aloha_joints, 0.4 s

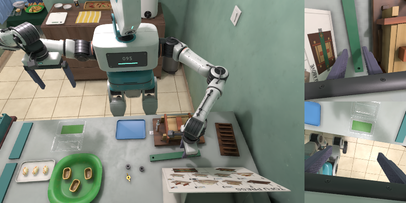R joints 158 70 -114 119 130 -114 53, 280 -320 1111, 0 0 -100, 0 -100 0, 128. L joints 92 40 -94 78 91 -88 -50, 549 256 861, 0 0 -100, -100 -2 0, 41. Torso joints 300. Base. Camera 849 53 1712, -59 7 -80, 9 100 2
[1.600, 0.695, -1.633, 1.363, 1.596, -1.534, -0.881, 0.32, 2.750, 1.213, -1.989, 2.070, 2.270, -1.986, 0.922, 1.00, 0.300, 0.000, 0.000, 0.000]

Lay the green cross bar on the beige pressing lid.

[1.518, 0.698, -1.645, 1.357, 1.556, -1.448, -0.877, 0.32, 2.744, 1.227, -1.995, 2.090, 2.258, -1.975, 0.925, 1.00, 0.307, 0.000, 0.000, 0.000]
